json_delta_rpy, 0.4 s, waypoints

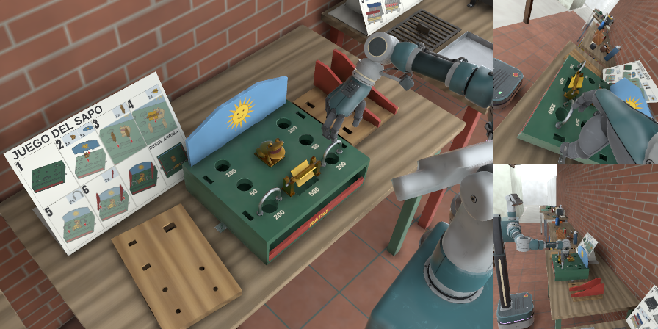R 459 -411 180, -1 1 -100, 22 98 1, 67, tips 15 5 124, 24 87 125, 7 88 125, -10 40 66, -22 39 59. Base. Camera 36 442 1152, 42 -48 -77, -76 -65 -1

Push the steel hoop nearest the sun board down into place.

{"arm": {"position": {"x": 0.0, "y": -1.5, "z": 11.7}, "rotation": {"roll": -0.6, "pitch": 0.1, "yaw": 0.0}, "grip": 0.50, "thumb": {"thumb_x": 0.0, "thumb_y": 10.9, "thumb_z": 0.0}, "index": {"index_x": -0.2, "index_y": -10.8, "index_z": -0.1}, "middle": {"middle_x": 0.0, "middle_y": -10.9, "middle_z": 0.6}, "ring": {"ring_x": 0.0, "ring_y": 0.5, "ring_z": -0.3}, "little": {"little_x": 0.5, "little_y": 0.0, "little_z": -0.7}}}
